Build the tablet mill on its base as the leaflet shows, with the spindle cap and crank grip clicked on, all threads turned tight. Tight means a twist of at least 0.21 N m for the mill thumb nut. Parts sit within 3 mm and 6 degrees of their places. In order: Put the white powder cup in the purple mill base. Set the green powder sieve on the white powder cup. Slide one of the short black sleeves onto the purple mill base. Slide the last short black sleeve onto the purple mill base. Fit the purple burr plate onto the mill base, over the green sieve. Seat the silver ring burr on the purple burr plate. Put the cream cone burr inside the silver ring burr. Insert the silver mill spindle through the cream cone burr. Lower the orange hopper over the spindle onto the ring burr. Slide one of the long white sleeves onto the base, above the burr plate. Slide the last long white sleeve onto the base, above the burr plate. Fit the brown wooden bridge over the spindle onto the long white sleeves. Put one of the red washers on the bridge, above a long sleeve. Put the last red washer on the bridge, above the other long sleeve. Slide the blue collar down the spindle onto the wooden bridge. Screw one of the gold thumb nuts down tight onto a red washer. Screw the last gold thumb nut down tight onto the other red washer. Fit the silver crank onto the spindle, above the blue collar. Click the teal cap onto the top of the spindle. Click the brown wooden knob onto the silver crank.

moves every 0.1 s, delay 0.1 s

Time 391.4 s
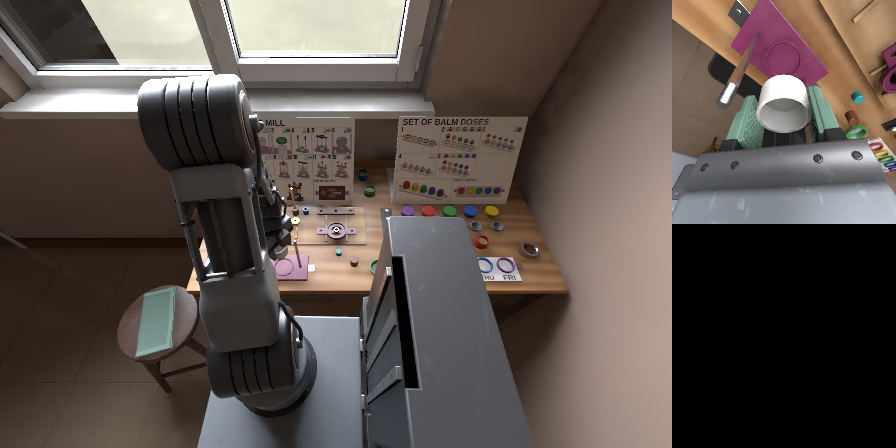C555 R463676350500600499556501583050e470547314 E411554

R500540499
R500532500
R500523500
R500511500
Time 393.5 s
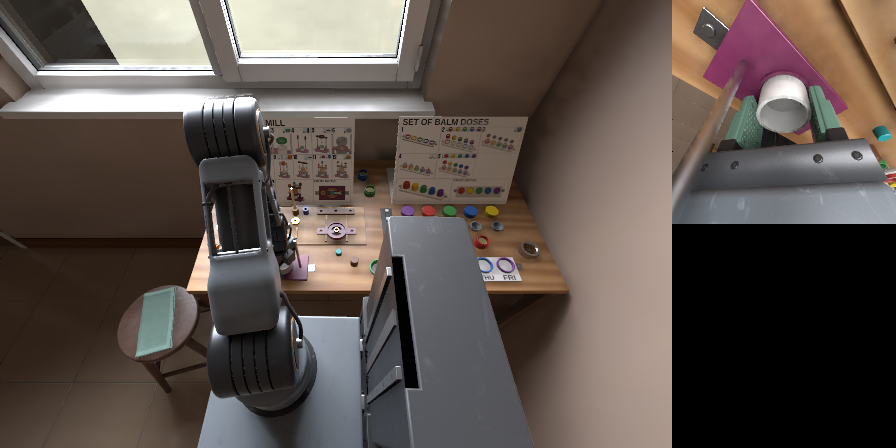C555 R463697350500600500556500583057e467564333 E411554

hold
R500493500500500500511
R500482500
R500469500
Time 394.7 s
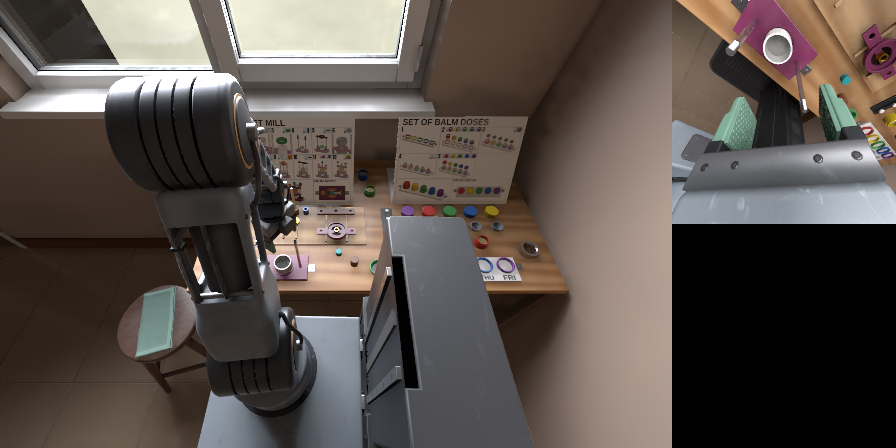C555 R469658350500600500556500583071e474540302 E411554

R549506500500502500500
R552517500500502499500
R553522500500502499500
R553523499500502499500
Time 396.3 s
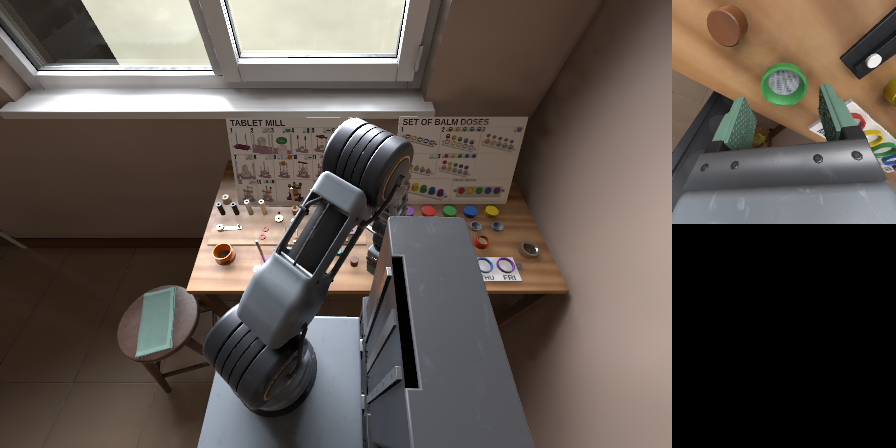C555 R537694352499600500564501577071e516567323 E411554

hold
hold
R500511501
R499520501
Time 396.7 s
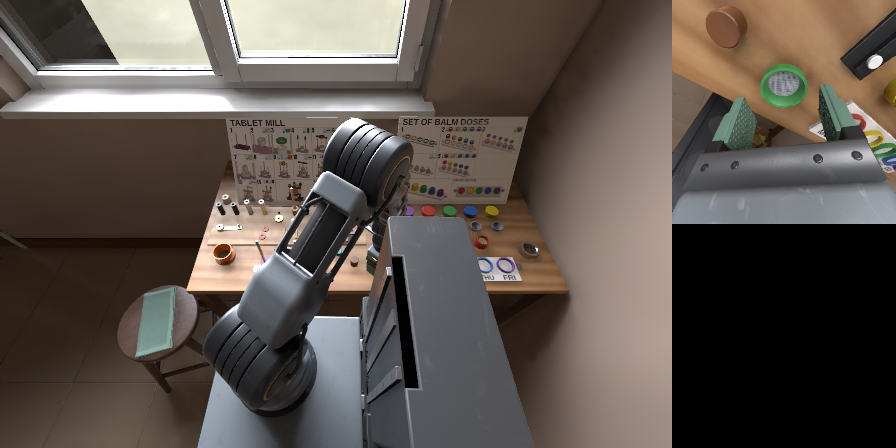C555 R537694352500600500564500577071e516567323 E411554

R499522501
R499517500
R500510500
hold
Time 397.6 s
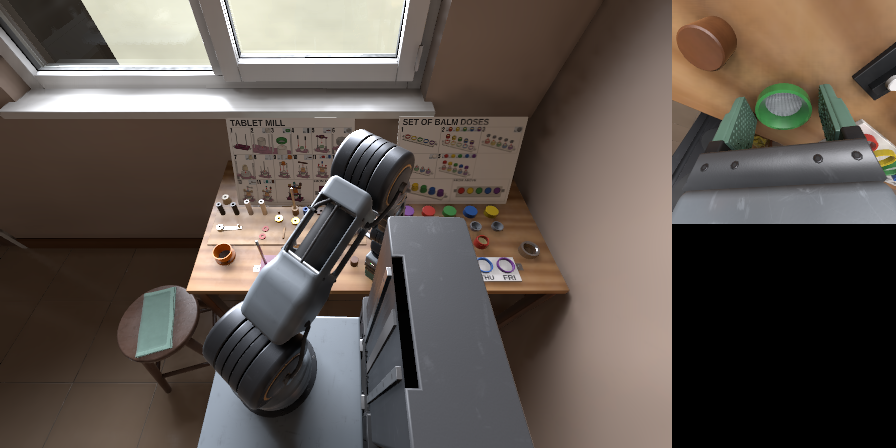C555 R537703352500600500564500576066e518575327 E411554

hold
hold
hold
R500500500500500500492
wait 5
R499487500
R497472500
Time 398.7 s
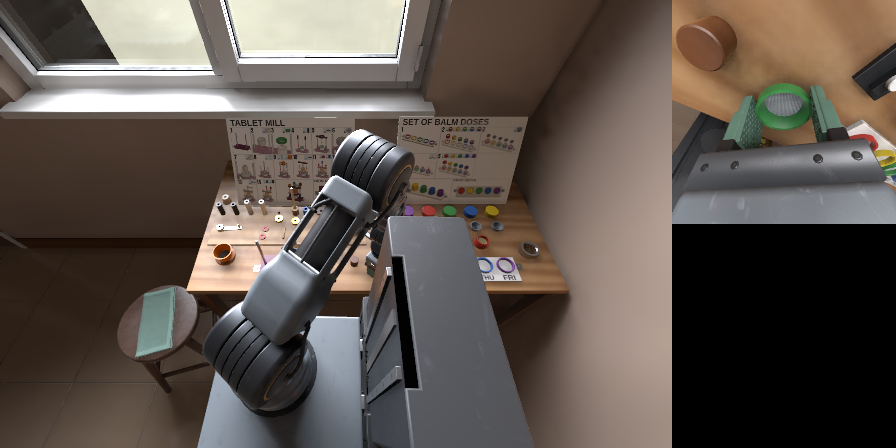C555 R537703352500600500564500577054e518575327 E411554

R490459500
R482453500
R471454500
R462460500
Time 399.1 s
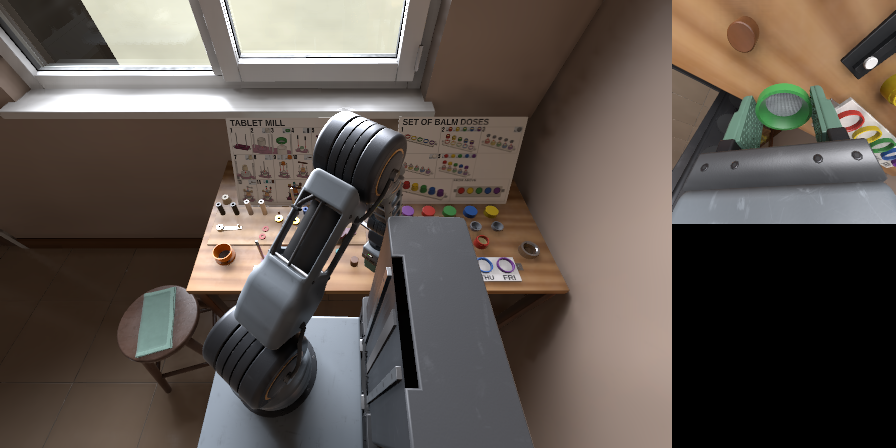C555 R533687352500600500564500577054e511562321 E411554

R455467500
R451472500
R449475500500499501500
R448476500
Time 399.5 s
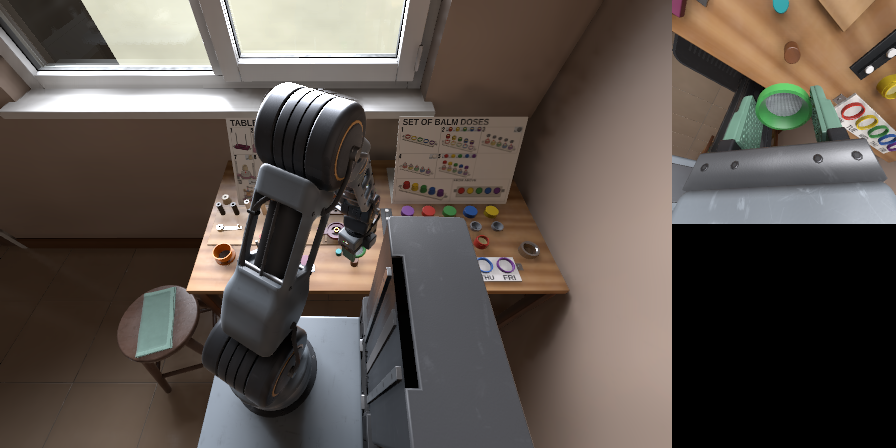C555 R515672352500600500564500577054e497549313 E411554

R448476501
R448475501
R449475501
R449477500
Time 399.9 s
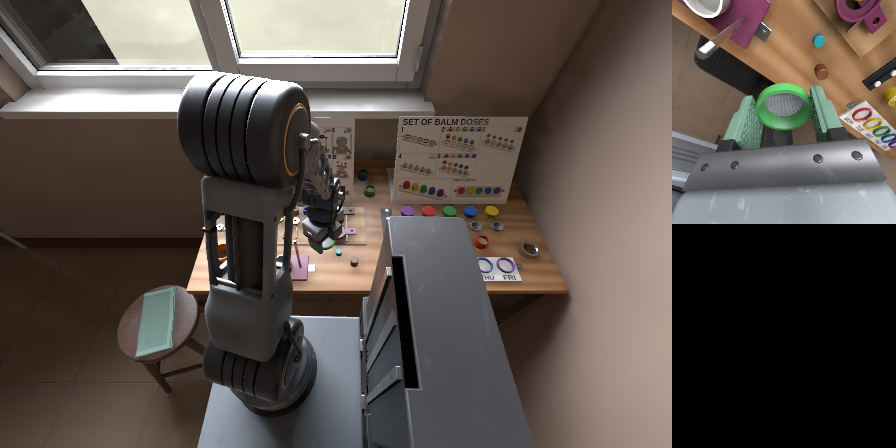C555 R493662351500600500564500577054e484542304 E411554

R448482500500499501500
R449490500
R457508501
R468527501
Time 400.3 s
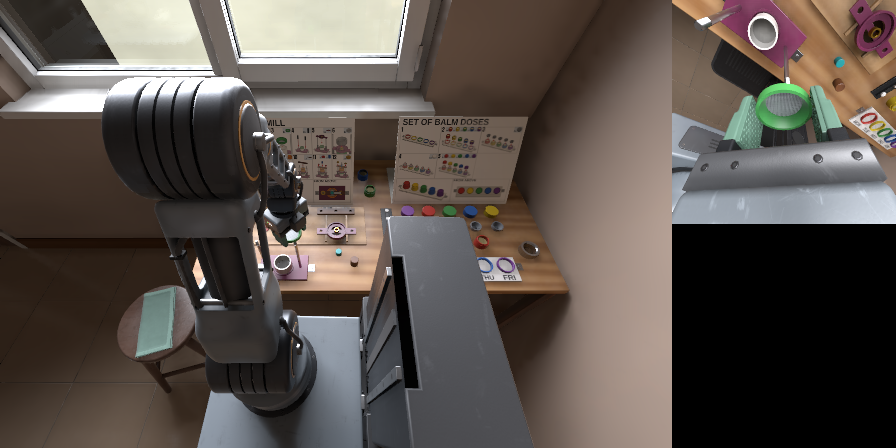C555 R472654350500600500563500578054e476539297 E411554

R482544501
R492553501
R497555500
R499552500
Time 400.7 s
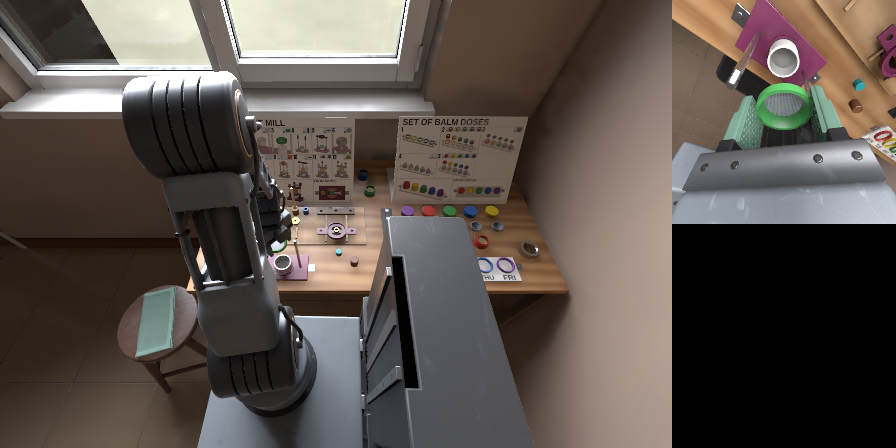C555 R463670350500600499563501578054e470545311 E411554

R500542500
R500530500
R500515500
hold
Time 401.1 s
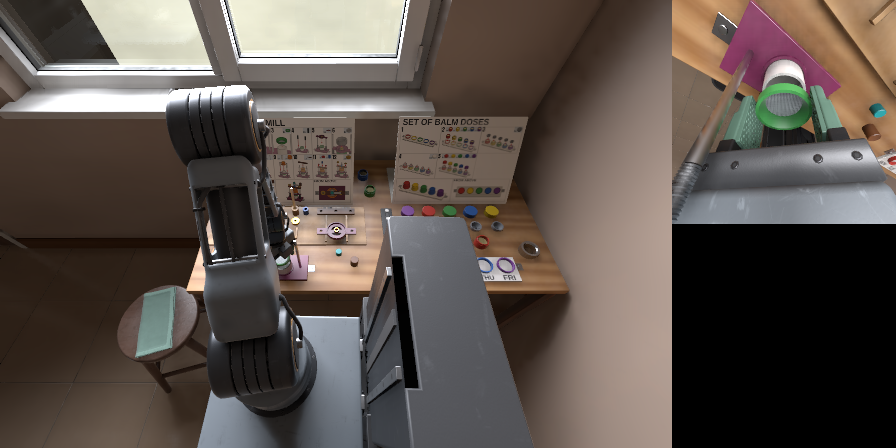C555 R463688350500600500563500578054e468557326 E411554

hold
R500501500
R500502500
R500503500
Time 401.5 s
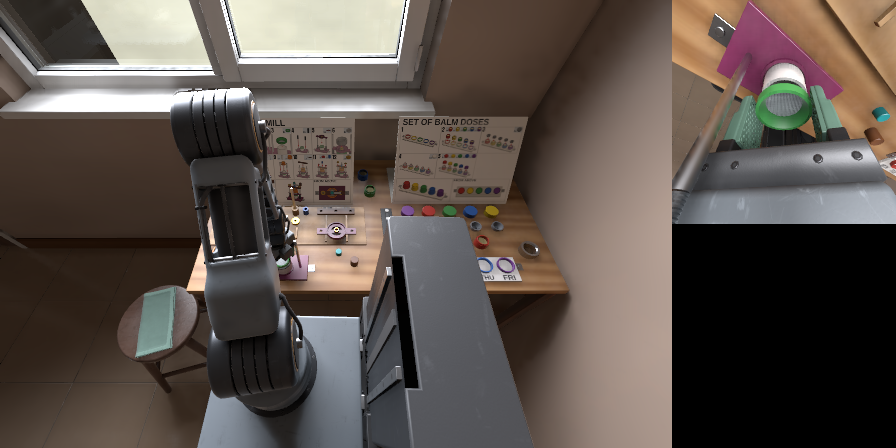C555 R463689350500600500563500578054e468558327 E411554

R500504500
R500505500
R500505500
R500504500
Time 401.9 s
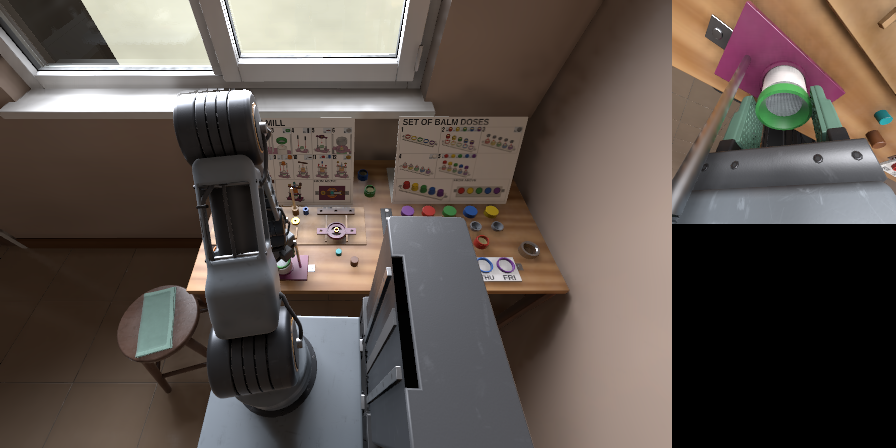C555 R463691350500600500563500578054e467559329 E411554

R500504500
R500504500
hold
R500501500
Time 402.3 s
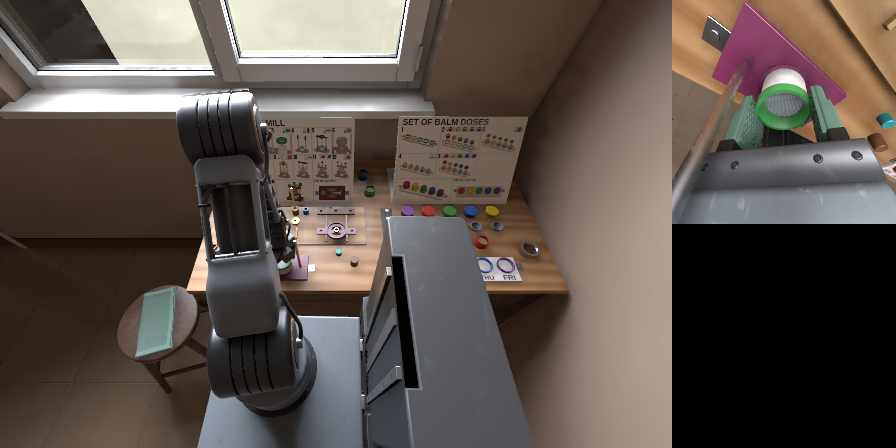C555 R463693350500600500563500577054e467561330 E411554

hold
hold
R500501500500500500511
hold
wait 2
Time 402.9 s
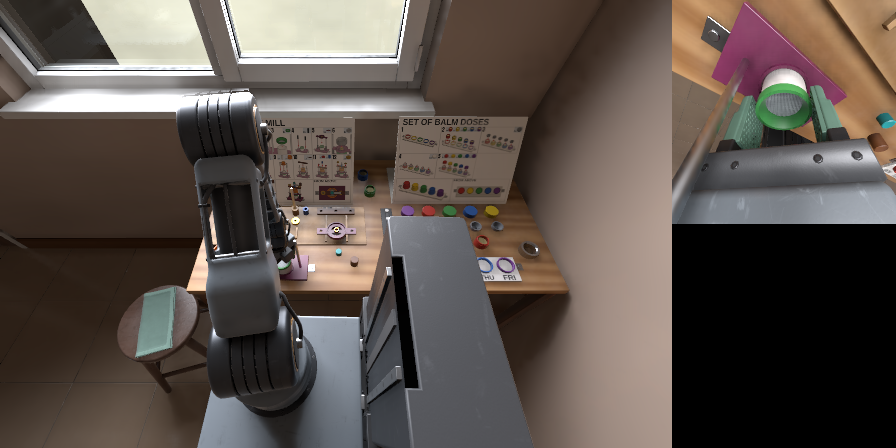C555 R463693350500600500563500577054e467561330 E411554

hold
hold
R500493500500500500469
R500482500
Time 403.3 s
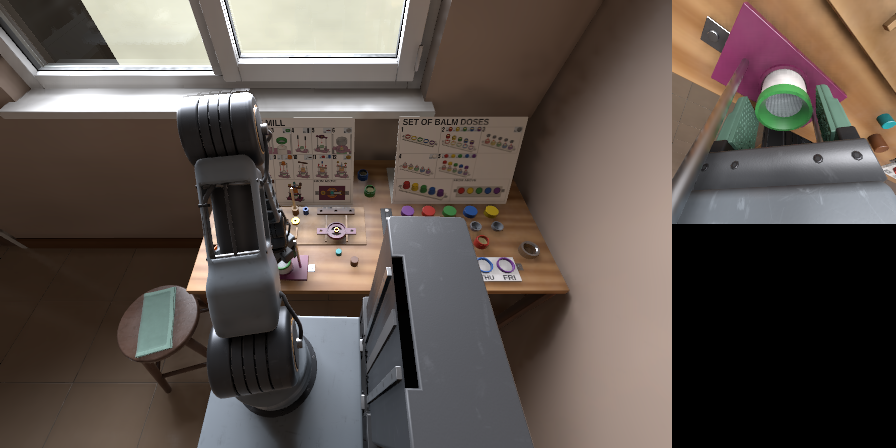C555 R463693350500600500563500577065e467561330 E411554

R500470500
R500460499
R500454500
R499450501
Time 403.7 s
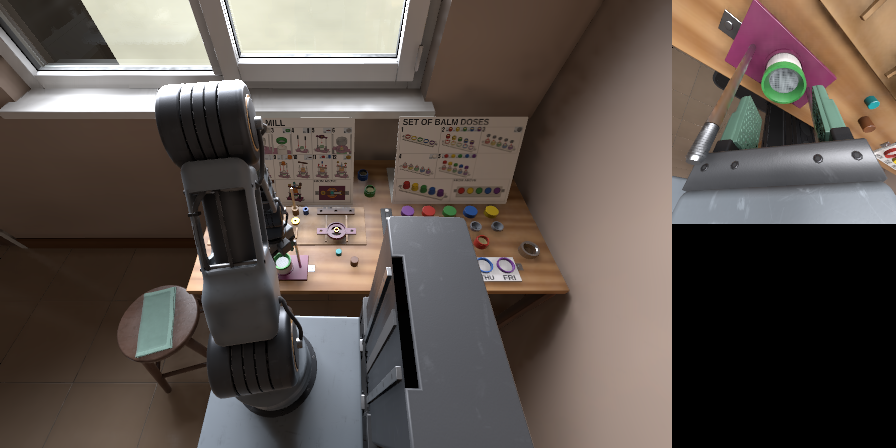C555 R463679350500600500563500577054e469552321 E411554

R495452505
R489457512499499500500
R481470522499498500500
R473487531
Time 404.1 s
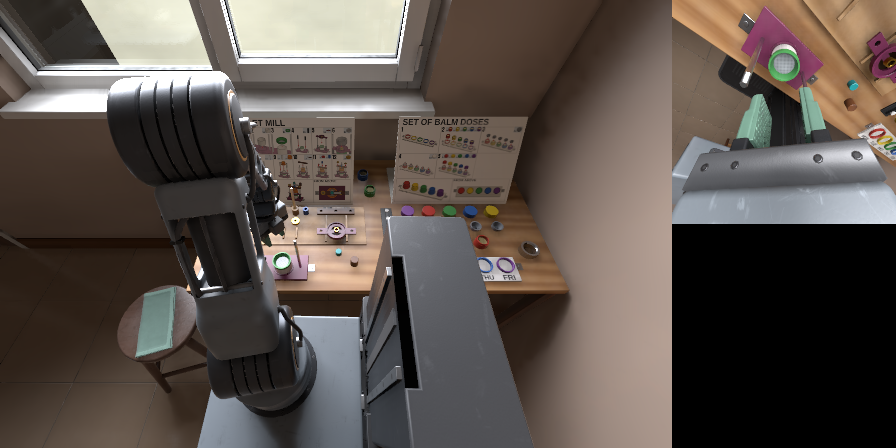C555 R461662353500600500563500578034e471542305 E411554

R468503537500498500500
R467513538500498500500
R467517537500498500500
R467519537500498500500
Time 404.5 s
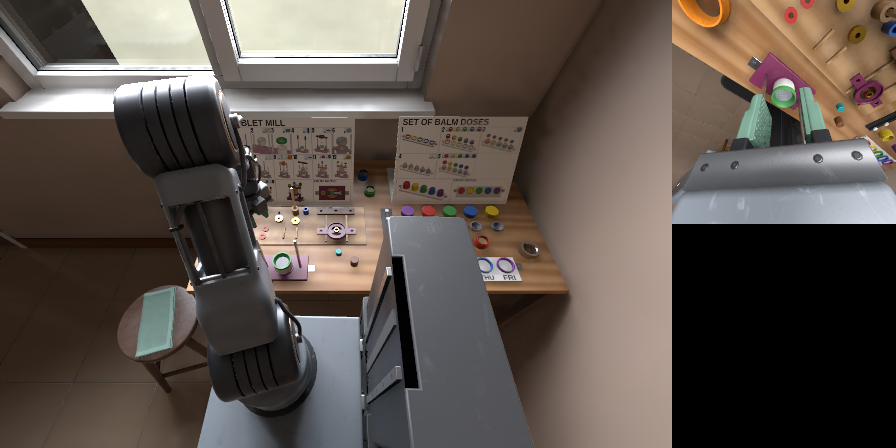C555 R446661368500600499560501580034e465547313 E411554

R467520538501498501500
R467520538501498501500
R467520537501497500500
R467520537
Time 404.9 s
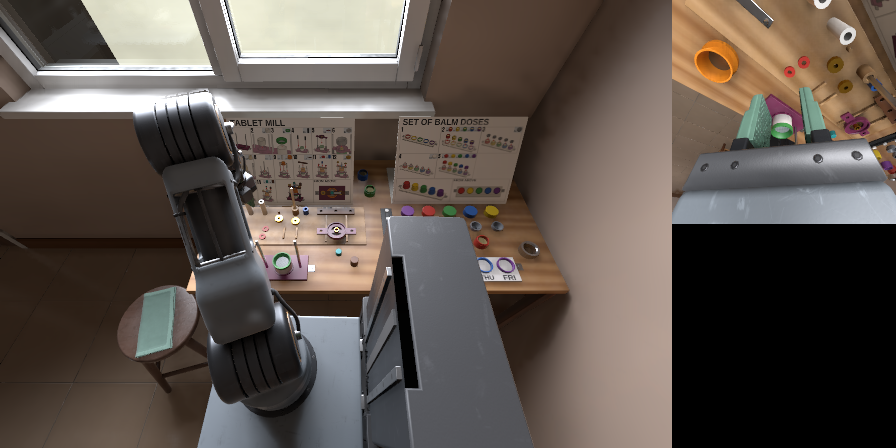C555 R434669382500600499558501581034e456560326 E411554

R467521537500498500500
R469522536500498501500
R474522529501498501500
R483520519
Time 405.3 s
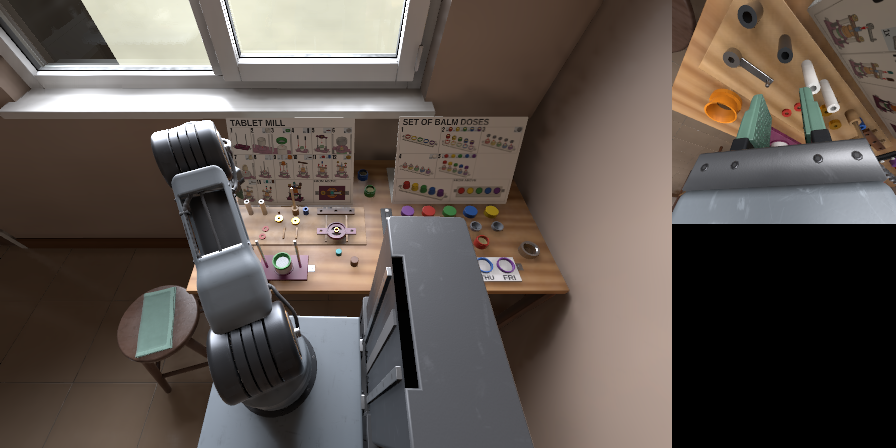C555 R418678398500600499555501583034e448577336 E411554

R491514510
hold
R499501501
hold
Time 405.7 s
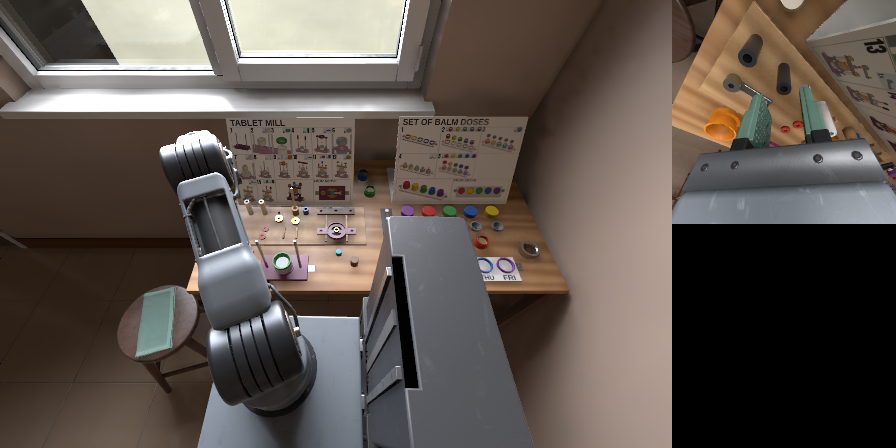C555 R414683402500600499555501584034e446586339 E411554

hold
R500511500
R500521500
R500525500
R500520501
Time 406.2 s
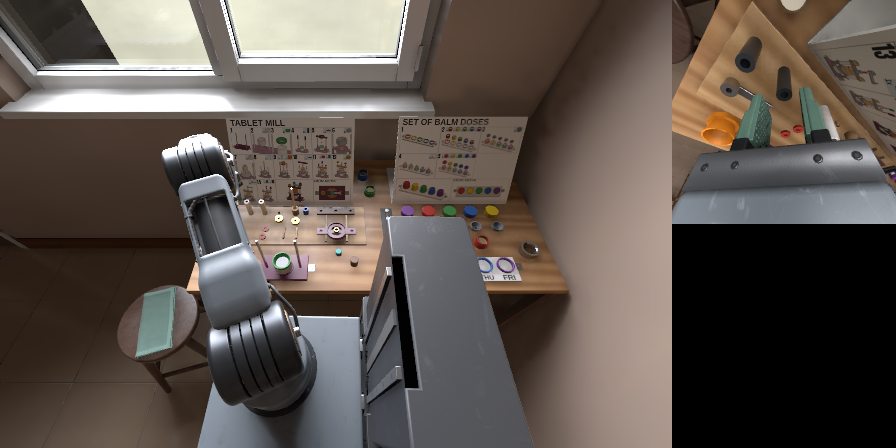C555 R414687402500600499555501584034e445589340 E411554

R500512500
hold
hold
R500500499500500500480
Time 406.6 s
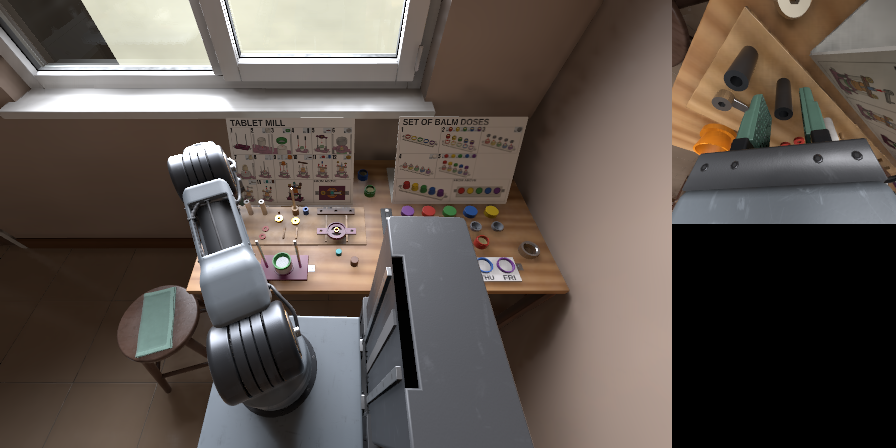C555 R414693402500600500555501584034e445593341 E411554

R500500500
hold
hold
hold
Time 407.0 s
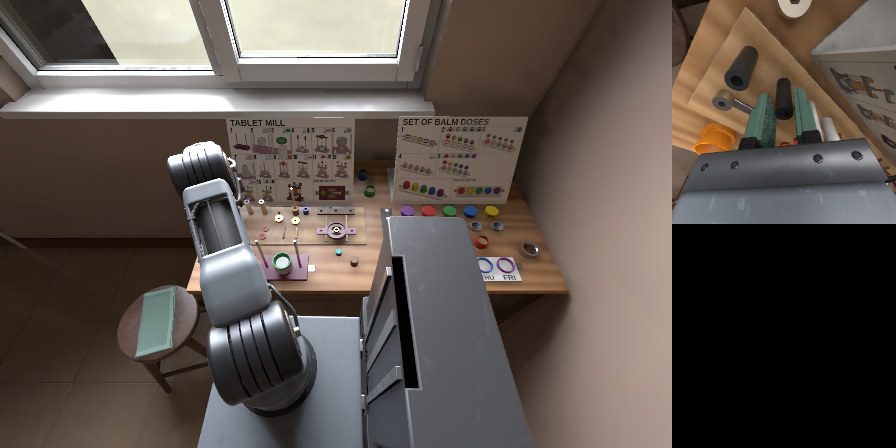C555 R414693402500600500555501584018e445593341 E411554

hold
hold
R500500500500500500496
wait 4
R500491499
R501481498500499500500
R505471493500497500500
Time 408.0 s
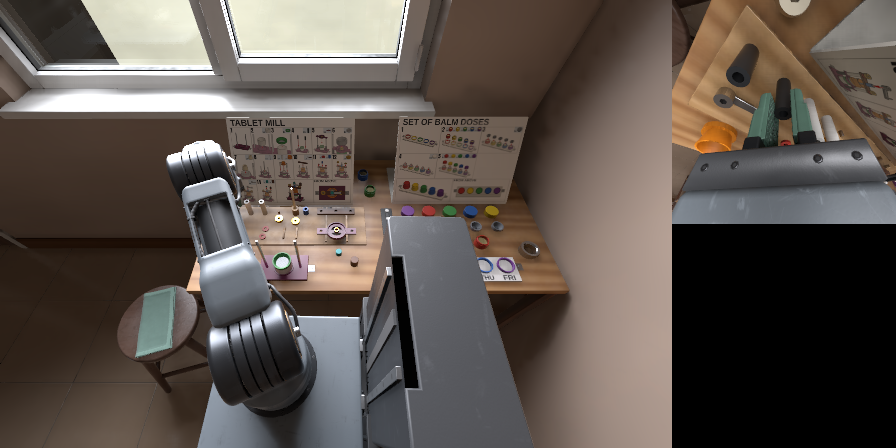C555 R414691402499600500555501584017e445592340 E411554

R510466485499495500500
R516466475500492500500
R521470467500490500500
R524473463499489499500
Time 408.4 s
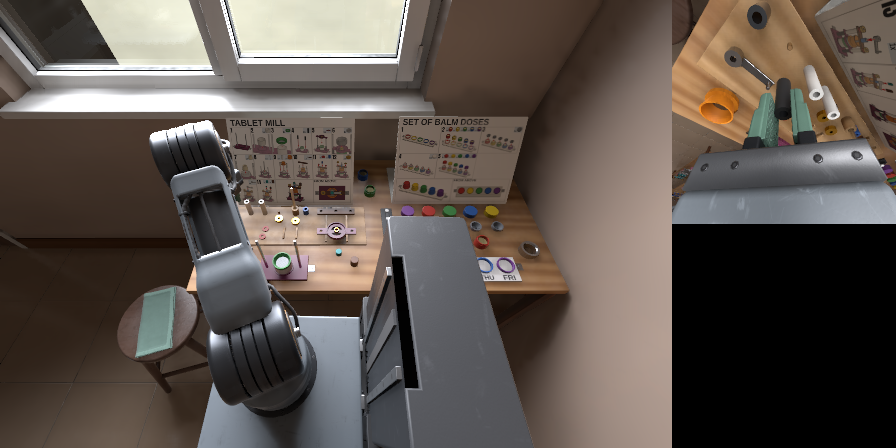C555 R418679396499600500548500588017e448577335 E411554

R525474462499488499500
R526475462499487500500
R526475462499488500500
R525475462499488499500
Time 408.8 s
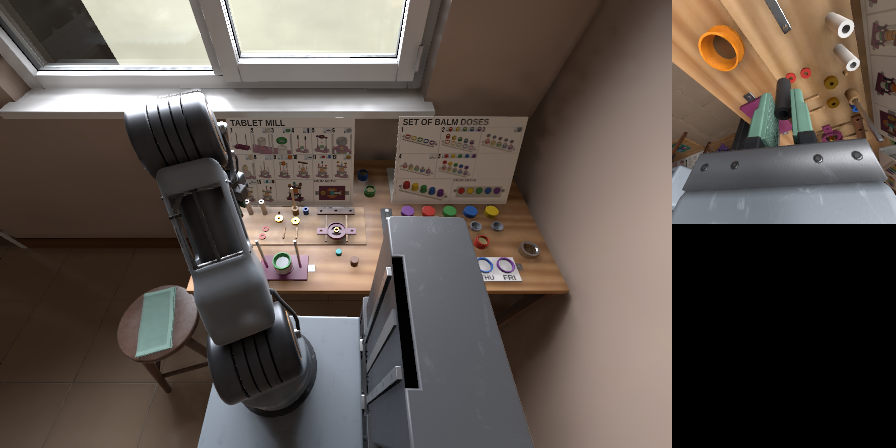C555 R431666379499600500530500595017e455559325 E411554

R525475461500488499500
R525475462500488500500
R525475462499488500500
R524477464499488499500
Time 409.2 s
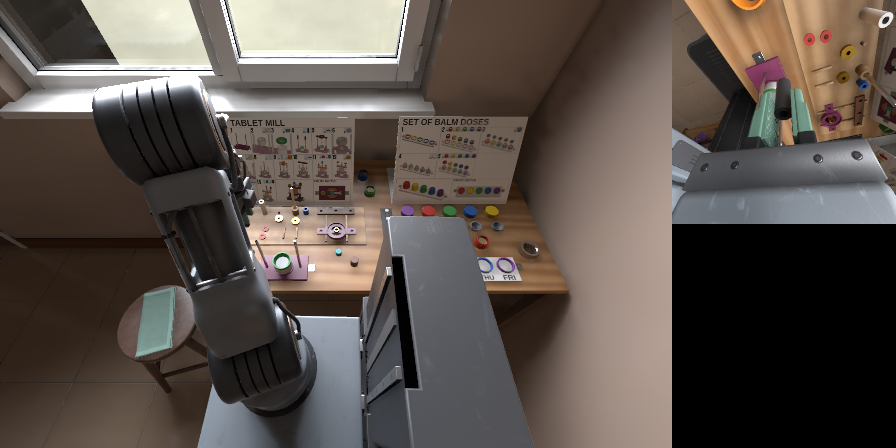C555 R440657365499600500515500599017e463546310 E411554

R522482467499489499500
R516492476499492500500
R509501486499495500500
R504504494
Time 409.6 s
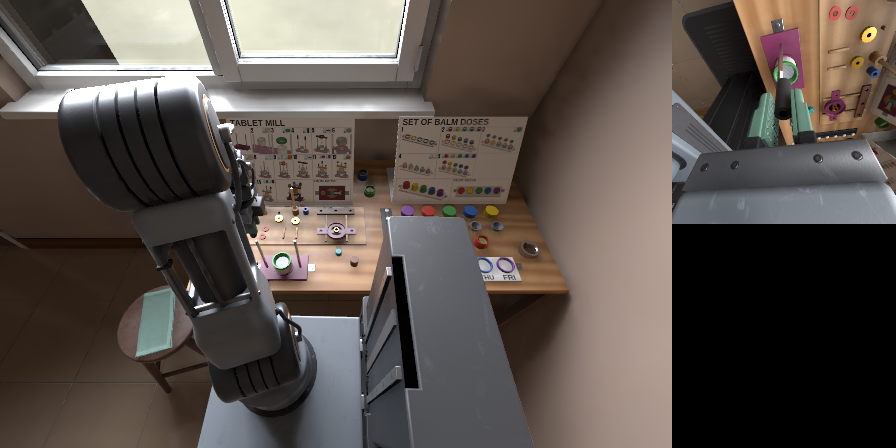C555 R450649352499600500500500600017e469539296 E411554

hold
hold
hold
R499501500
R500503500
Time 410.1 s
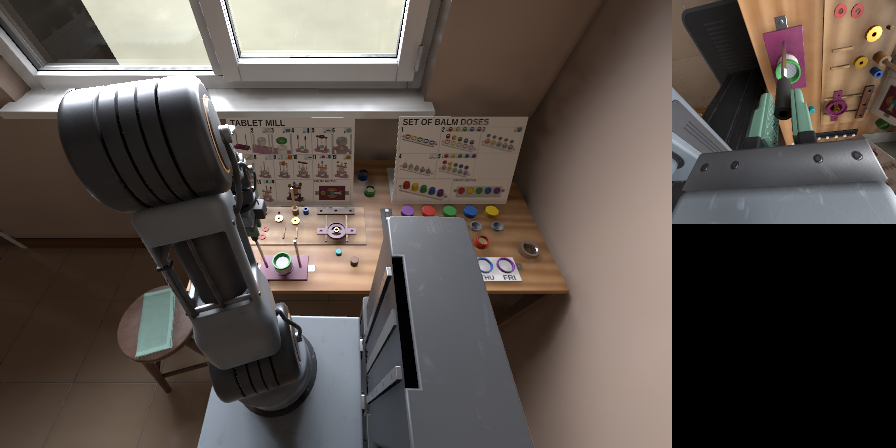C555 R451651350500600499498501600017e469539296 E411554

R500504500
R500505501
R500505500
R500504500
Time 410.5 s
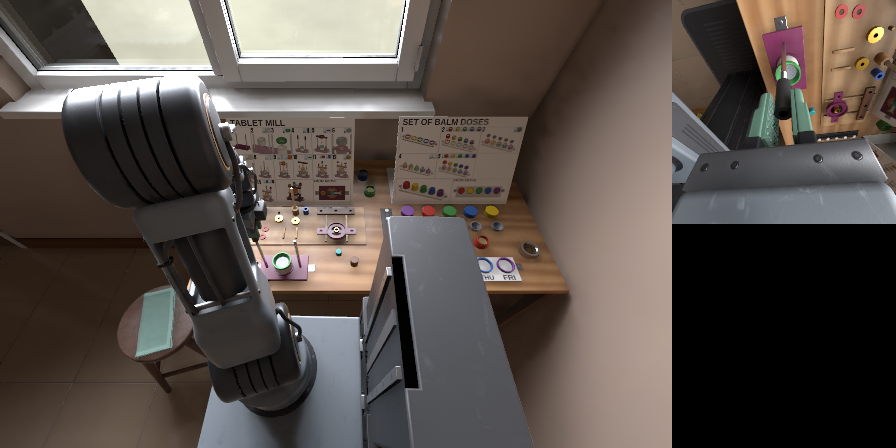C555 R451652350500600499498501600017e469539297 E411554

R500504500
R500505500
R500505500
R500505500
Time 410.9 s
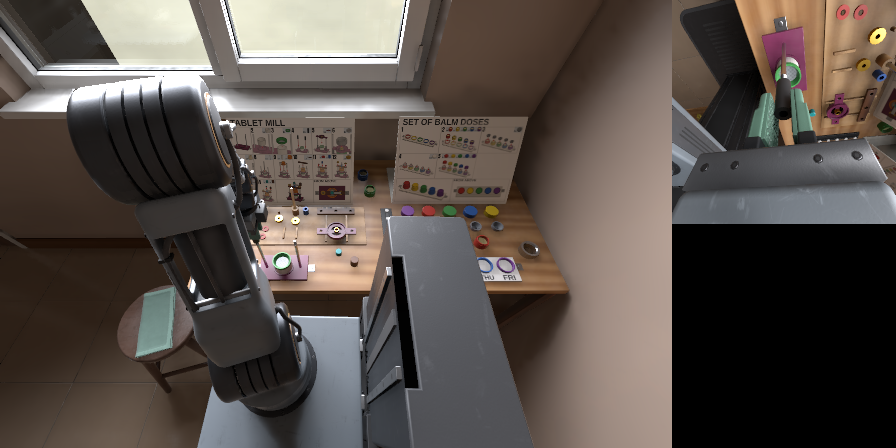C555 R451654350500600499498501600017e468540299 E411554

hold
hold
hold
R500512499500500499500
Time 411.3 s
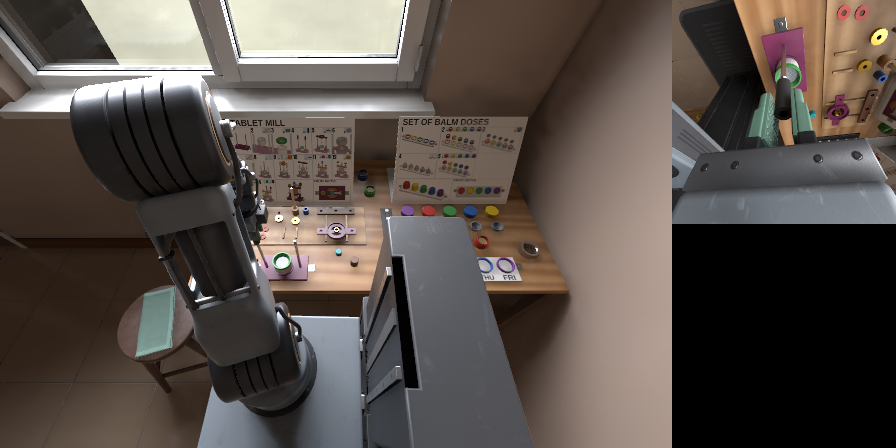C555 R451655350500600499498501600017e468540300 E411554

R500523500500500498500
R500525500500500493500
R501520500500500487500
R501517500501500483500
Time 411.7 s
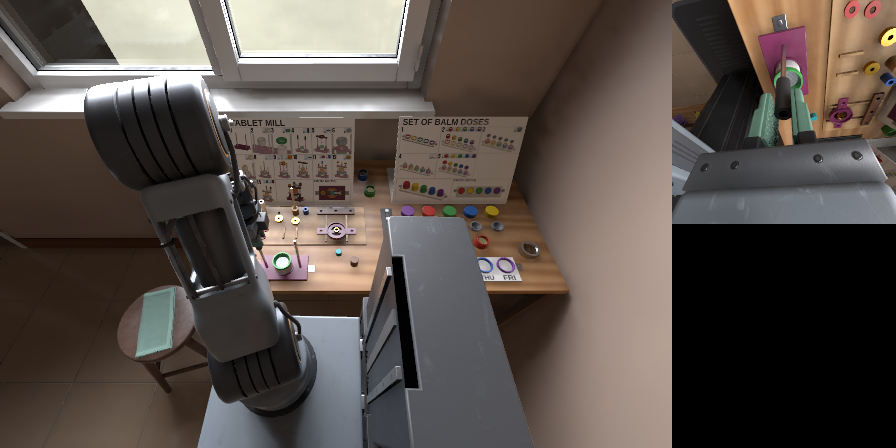C555 R451664350507600499498501600018e465543305 E411554

R501515500500500482500
R501514500500500481500
R502513500500500481500
R501513500500500481500
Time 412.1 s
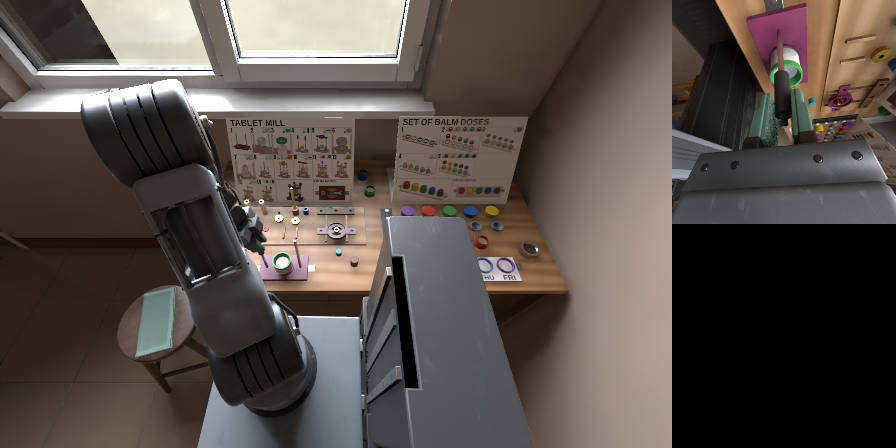C555 R451670350533594500498501600018e456549312 E411554

R501513500500500481500
R501513500501500481500
R501514500501500483500
R501519500500500487500
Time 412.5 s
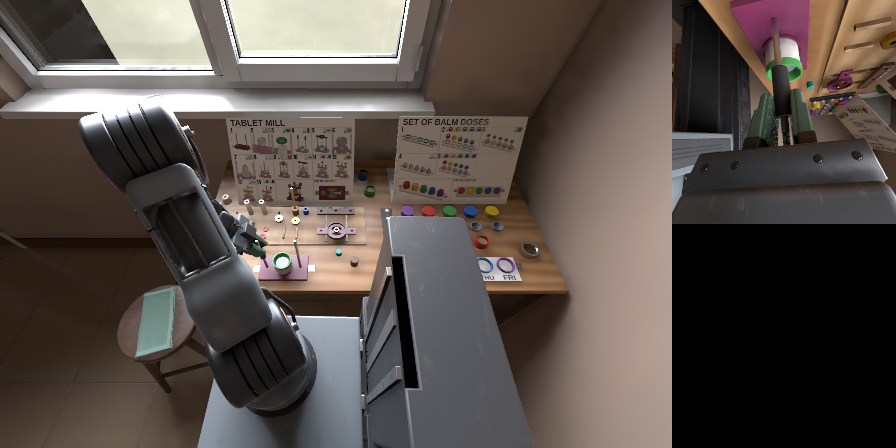C555 R452675350555583501498500600017e446558318 E411554

R501524500500500492500
R500527500
R500527500
R500522500
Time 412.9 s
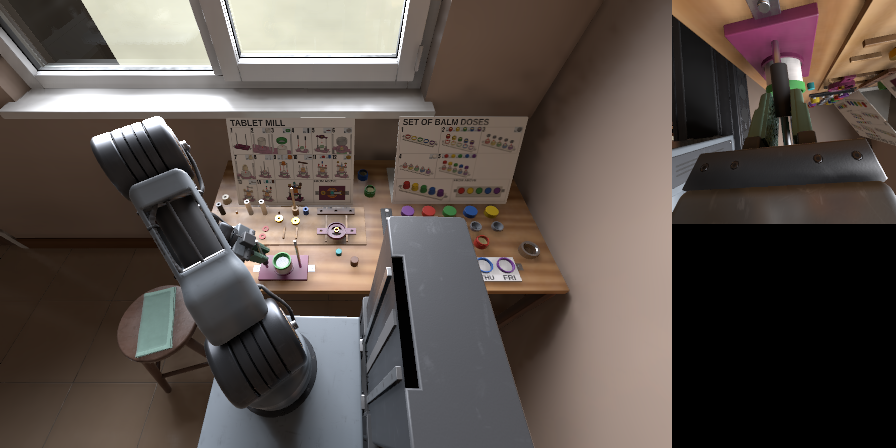C555 R452686350566575501499500600017e439568324 E411554

R500514500
R500506500
hold
hold
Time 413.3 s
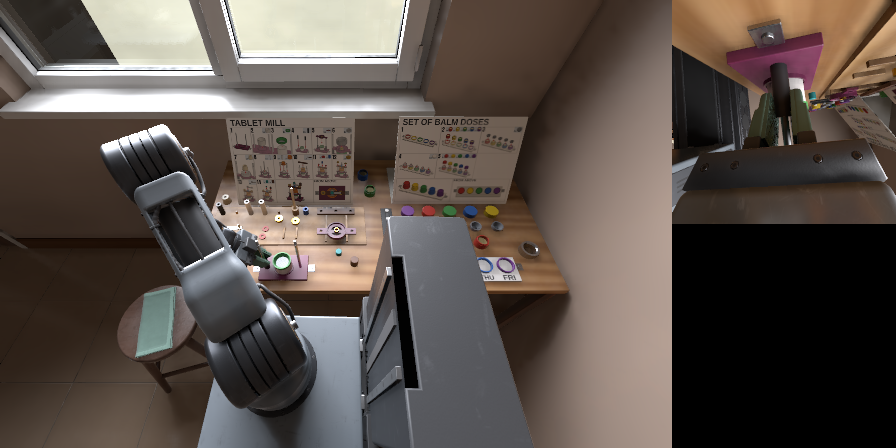C555 R452691350566575501499500600017e437574327 E411554

R500500500500500500510
hold
hold
hold
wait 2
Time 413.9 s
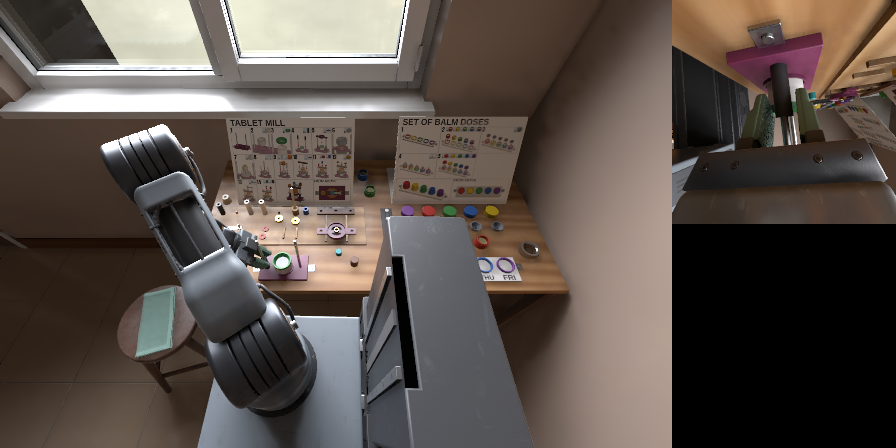C555 R452691350566575501498500600027e437574327 E411554

R496496500
R489488500
R488477500500500500507
R494468500
R499459500
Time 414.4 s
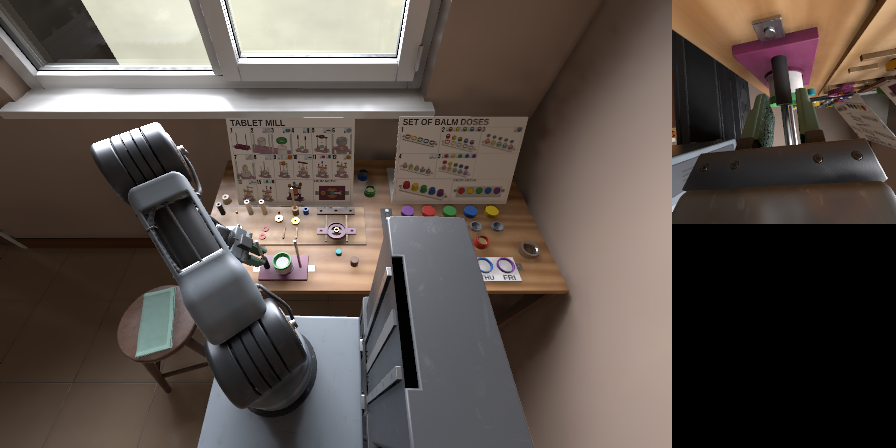C555 R449686350566575501498500600027e437570324 E411554

R500452500
R499453501500501500500
R497461503500503501500
R491477511502508503500
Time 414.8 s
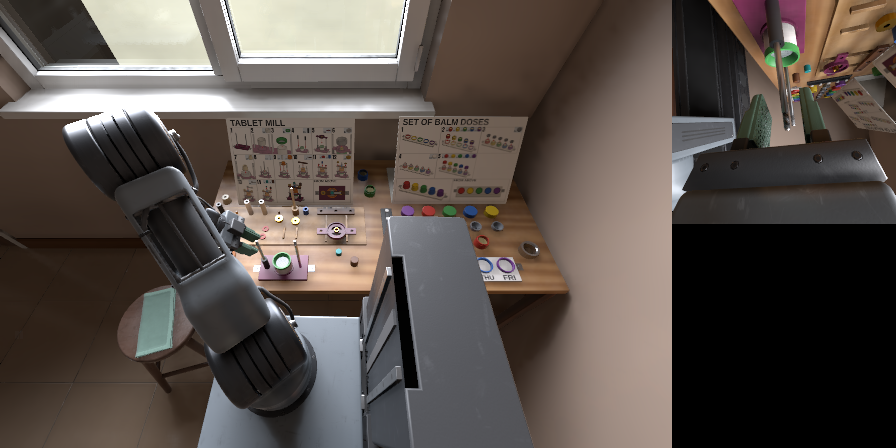C555 R448670350565576501498500600034e443557315 E411554

R481495522505515507500
R473508531508520510500
R469514537509524512500
R467515539510526514500
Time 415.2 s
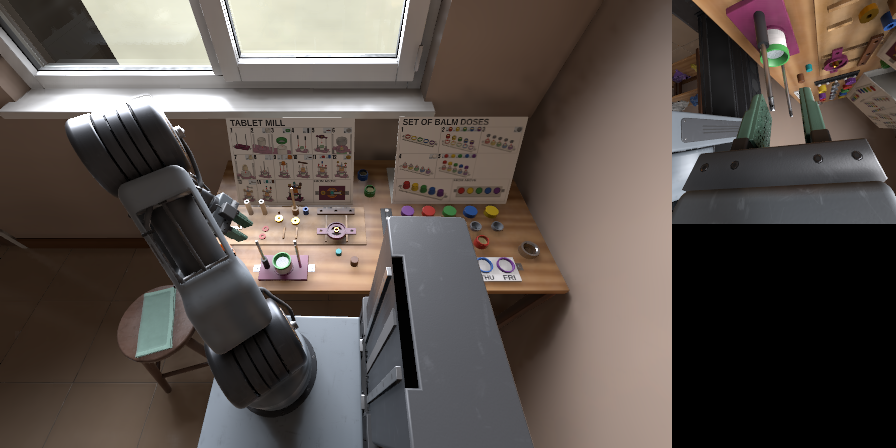C555 R440663358557582494518494598034e445557317 E411554

R465516540510527514500
R465516541511527514500
R465516541511527514500
R465516542511526515500
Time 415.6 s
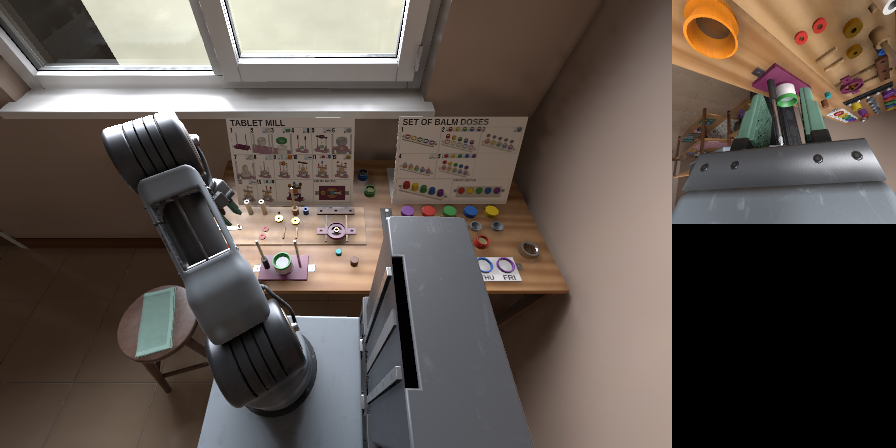C555 R425669374536592488556489582034e443568326 E411554

R465516542510526515500
R465516542510526514500
R466515541510526514500
R472516533509521511500
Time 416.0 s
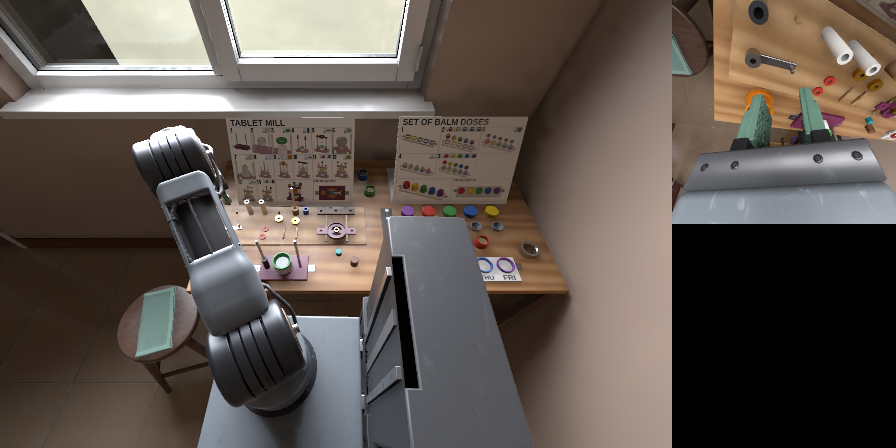C555 R412675389515598491582493557034e441581334 E411554

R483518521506513507500
R492516510503507504500
hold
hold
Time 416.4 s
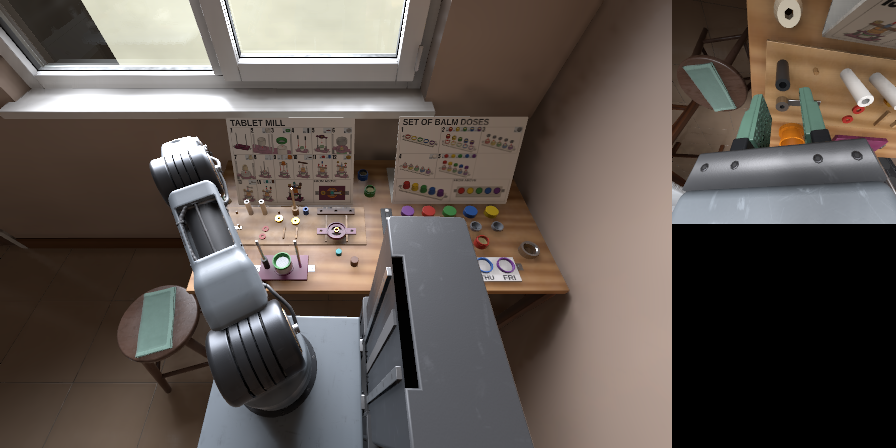C555 R402683401500600499594500533034e440592338 E411554

hold
R499511500
R499521500
R500525500
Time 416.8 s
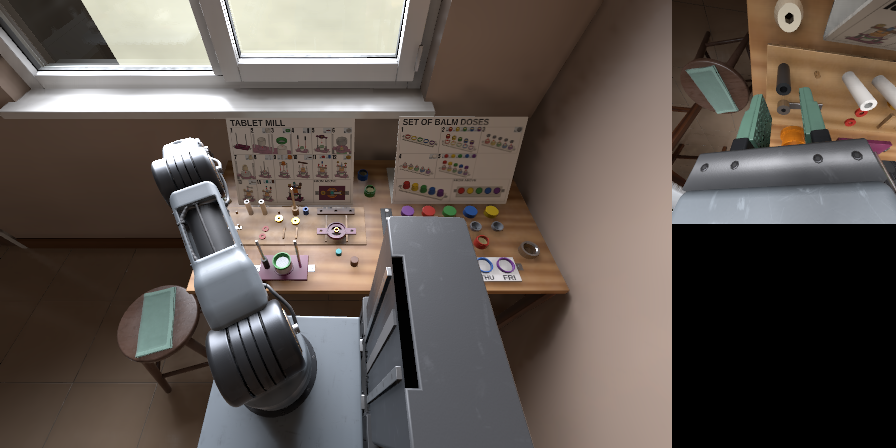C555 R401684401500600499595501533034e439593338 E411554

R500521500
R500512500
R500504500
hold
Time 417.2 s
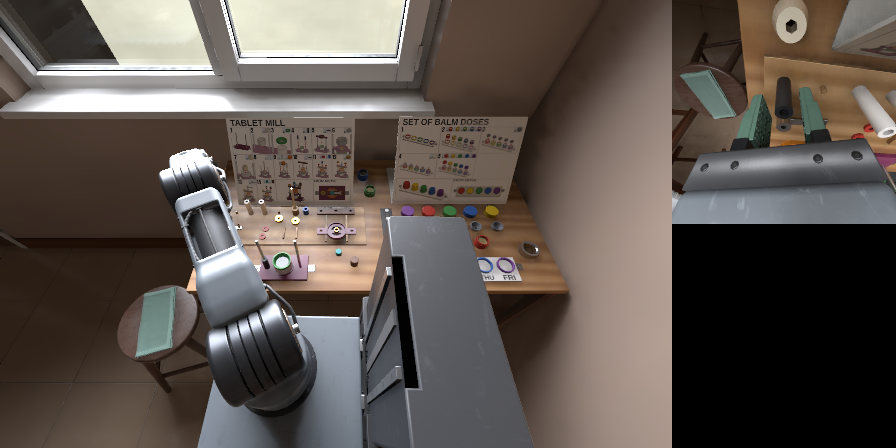C555 R401693401500600499595501533034e439600339 E411554

R500500500501500500481
R500500500
hold
hold
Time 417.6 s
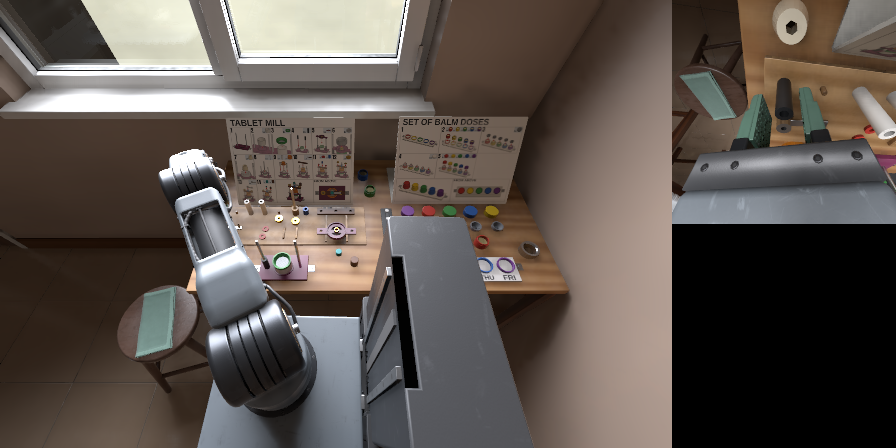C555 R401693401500600500595500533034e439599339 E411554

hold
hold
hold
hold
R500491500500500500497
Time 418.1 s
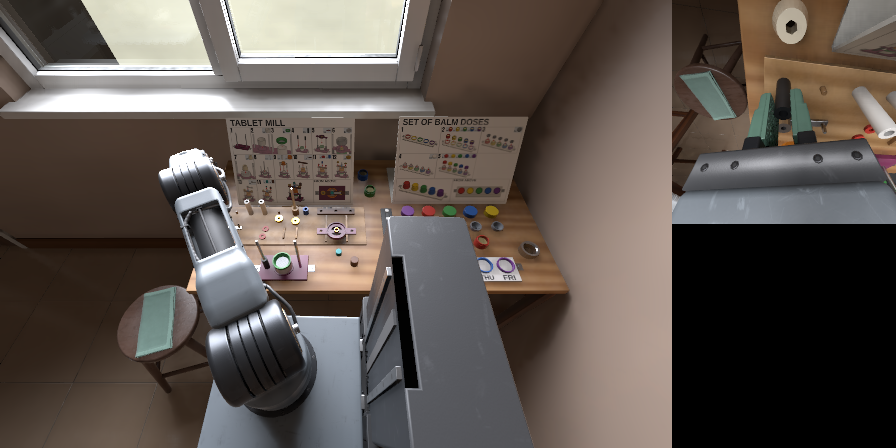C555 R401693401500600500595500533017e439599339 E411554

R501482499500501500500
R508472494500505500500
R516468488500511500500
R526469481500519500500
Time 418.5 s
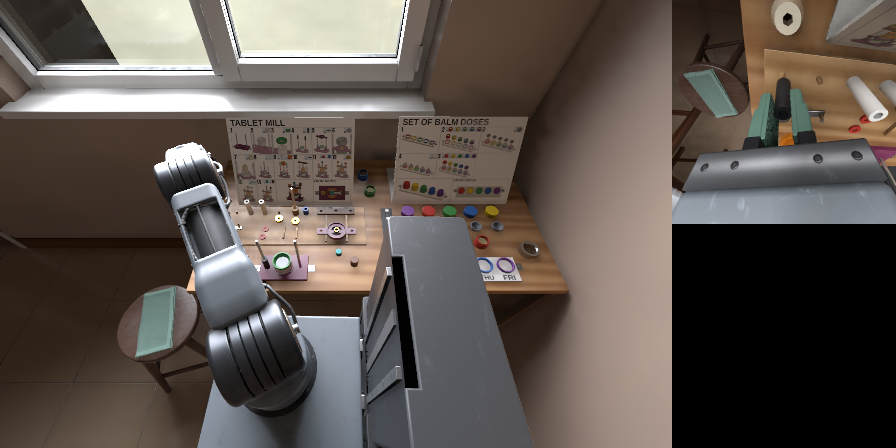C555 R403686400500600500595500530017e440592338 E411554

R534475475499525500500
R539479472499527500500
R540480471500528500500
R539480470500528500500
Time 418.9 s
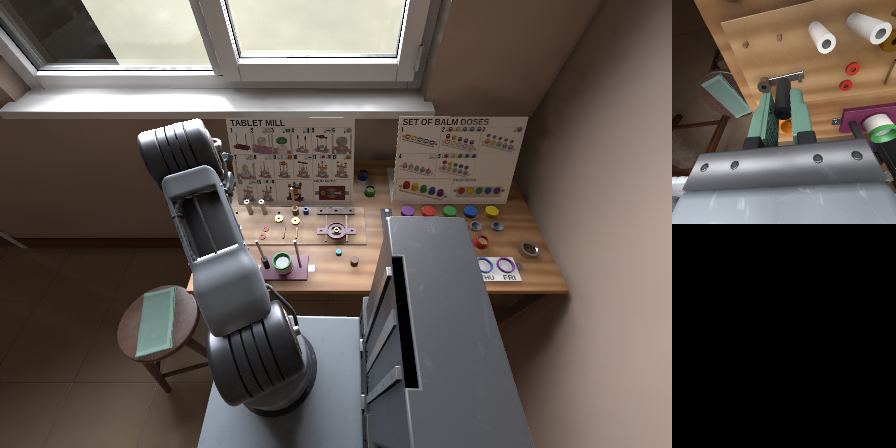C555 R414676393499600500600501503017e447573332 E411554

R539481471499528500500
R540481471499529500500
R540481471500529500500
R540480471500528500500
